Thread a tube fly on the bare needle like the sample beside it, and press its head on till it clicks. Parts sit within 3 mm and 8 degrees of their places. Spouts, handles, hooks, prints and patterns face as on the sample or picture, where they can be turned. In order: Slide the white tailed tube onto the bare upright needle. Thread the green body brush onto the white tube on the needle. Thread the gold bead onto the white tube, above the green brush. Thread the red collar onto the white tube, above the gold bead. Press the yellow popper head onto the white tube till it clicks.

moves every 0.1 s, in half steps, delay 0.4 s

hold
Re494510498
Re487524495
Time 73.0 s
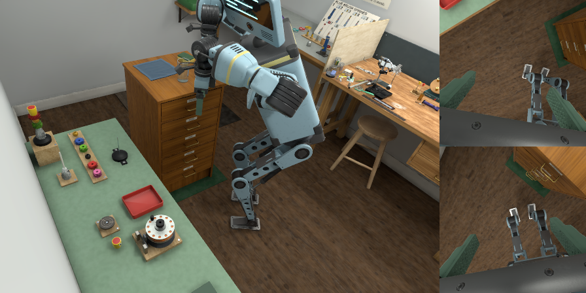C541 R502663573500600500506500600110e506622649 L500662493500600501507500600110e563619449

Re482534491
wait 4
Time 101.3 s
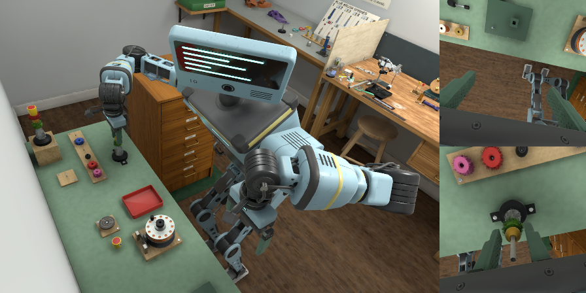C541 R419711486500600500442500581039e424660563 L533662359499600500444500583110e609619363

R446548449
R461546461
R471536473
R484520486
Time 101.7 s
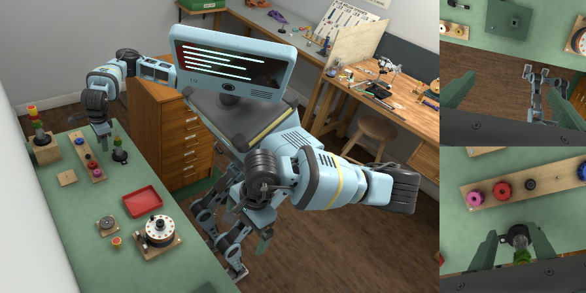C541 R407714476500600500442500581047e420660554 L533662359499600500444500583110e609619363

hold
R500500500
hold
R500502500
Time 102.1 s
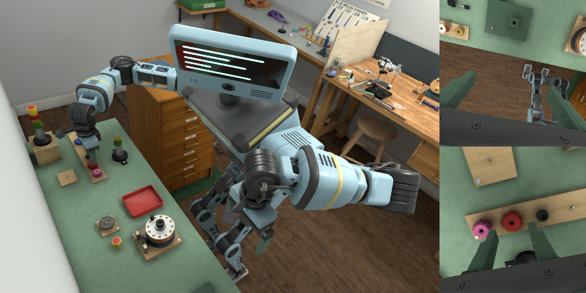C541 R399723469500600500442500581047e417664544 L533662359499600500444500583110e609619363

R501516498
R503530499
R502536501
R500532500e500506500
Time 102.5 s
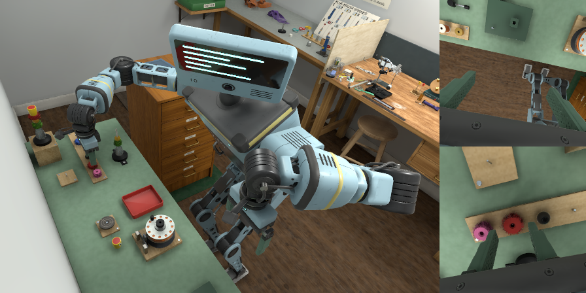C541 R399723468500600500442500581047e417665544 L533662359499600500443500583110e609619363

R500522500
R500510500
hold
hold
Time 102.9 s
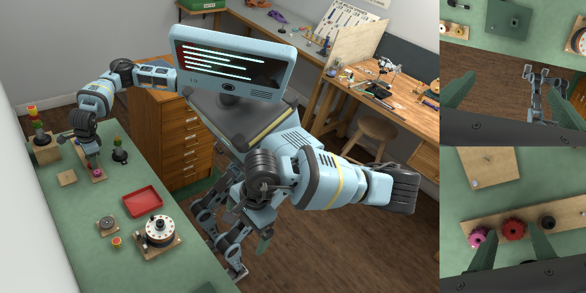C541 R399729468500600500442500581047e417667543 L533662359499600500443500583110e609619363

R500500500500500500484
hold
hold
hold
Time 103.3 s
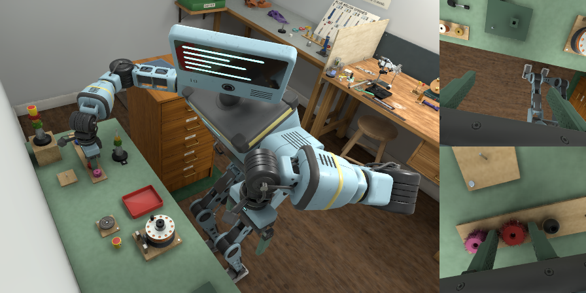C541 R399732468500600500442500581047e417667543 L533662359499600500444500583110e609619363

hold
R500500500500500500495
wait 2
R500484500
R500462500
R503440503
R508426507
R516416514
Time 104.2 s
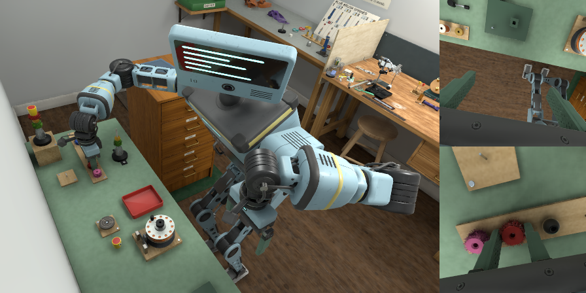C541 R399732468500600500442500581035e417667543 L533662359499600500444500583110e609619363

R526412522
R534412531e510462533
R540418537
R546430544
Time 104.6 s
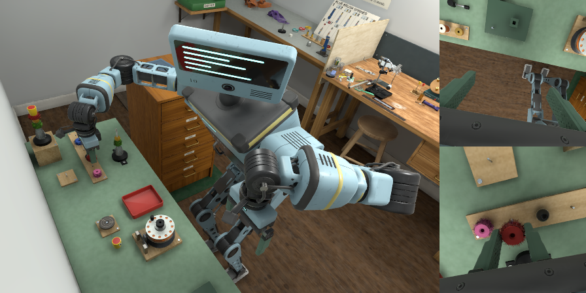C541 R401717469500600500442500581035e418661546 L533662359499600500443500583110e609619363

R550440545
R546458539
R534472531
R517488517
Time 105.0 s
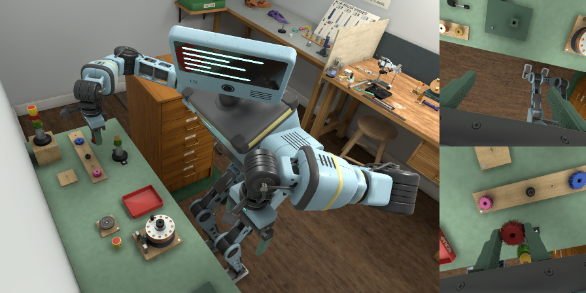C541 R407701475499600500442500581035e420656551 L533662359499600500443499582110e609620363

hold
hold
R500500500
R504502501
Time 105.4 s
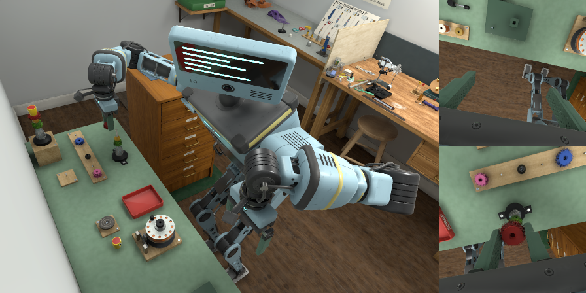C541 R416691484499600500442500581035e423653559 L533662359499600500443500583110e609619363

R512506508
R519512513
R517518512
R510520508
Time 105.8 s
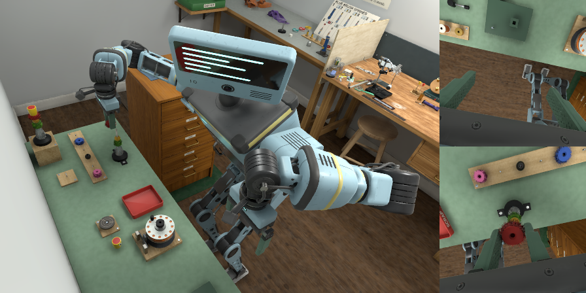C541 R417690485500600500442500581035e423653560 L533662359499600500444500583110e609619363

R503518503
R500516500
R500516500e502496505
R500518500e502496505
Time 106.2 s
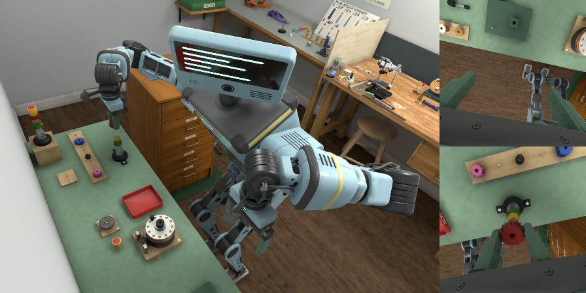C541 R420693487500600500442500581035e424654562 L533662359499600500444500583110e609619363

R500522500e501508504
R500530500e501512504
R500532500e500512506
R500530500
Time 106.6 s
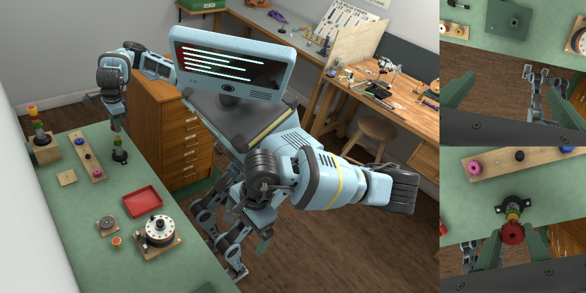C541 R421696487500600501442500581035e424655563 L533662359499600500444500583110e609619363

R500522500
R500512500500500500512
hold
hold
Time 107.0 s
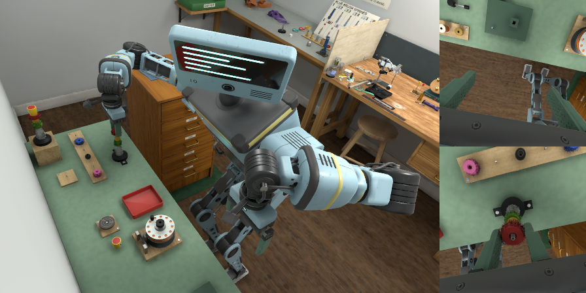C541 R421702487500600500442500581035e425657564 L533662359499600500444500583110e609619363

hold
hold
hold
R481496483500510500500
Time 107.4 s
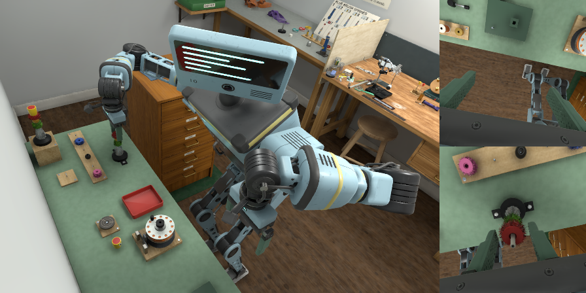C541 R421706487500600500442500581047e425658564 L533662359499600500444500583110e609619363

R462492463500520500500
R461494435500524500500
R471500413500524500497
R488504402500524500500e473492408
R504508399499524502500e480488406
R516512400499524502500
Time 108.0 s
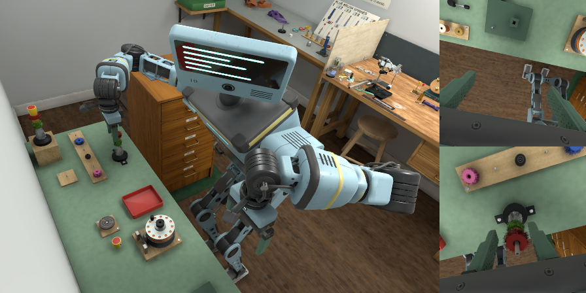C541 R417705484500600500448500585047e423658560 L533662359499600500443500583110e609619363

R524514402497524501500
R529516404498524499500
R533516406500524500500
R536518404500524500500
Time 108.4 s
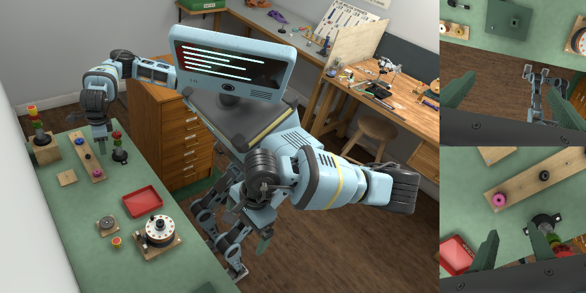C541 R414705463500600501465499594044e417656540 L533662359499600500444500583110e609619363

R537518407499522502500e515498408
R539518408497522501500
R539516408498524499500
R538520410500524500500
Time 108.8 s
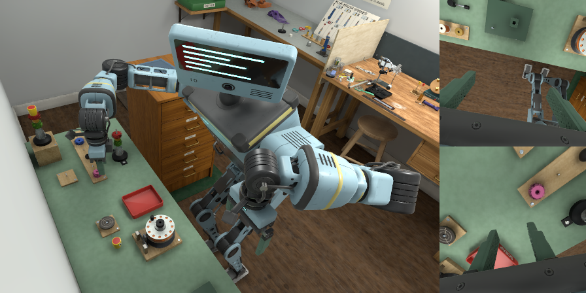C541 R420709442500600501483499598044e416657519 L533662359500600500444500583110e609619363

R538520410499524502500
R541522408497524501500
R540522410498524499500
R537522413500524500500
